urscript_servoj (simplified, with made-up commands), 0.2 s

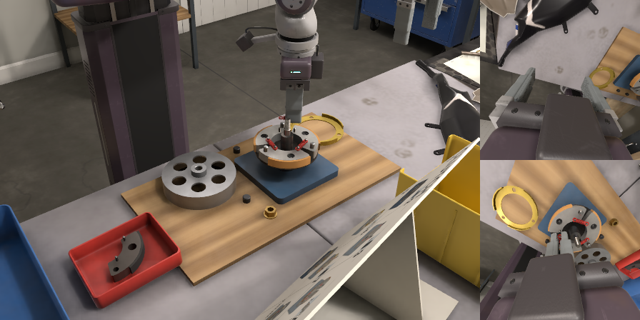R joints -37 49 32 69 0 29 -14, 418 84 114, 1 1 -100, 78 -62 0, 7. L joints 32 34 25 93 0 26 -21, 403 400 193, 1 1 -100, 18 -98 -1, 94. Torso joints 789. Base. Camera 1022 -412 596, -68 42 -60, 54 84 -2
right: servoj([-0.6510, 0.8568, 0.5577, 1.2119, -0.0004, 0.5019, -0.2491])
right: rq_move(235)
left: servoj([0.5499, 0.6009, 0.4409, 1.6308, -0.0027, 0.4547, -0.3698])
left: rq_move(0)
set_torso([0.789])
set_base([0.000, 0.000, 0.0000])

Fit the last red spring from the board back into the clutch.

right: servoj([-0.6503, 0.8576, 0.5619, 1.2155, -0.0036, 0.4955, -0.2573])
right: rq_move(254)
left: servoj([0.5499, 0.5998, 0.4414, 1.6320, -0.0034, 0.4531, -0.3691])
set_base([0.000, 0.000, 0.0001])
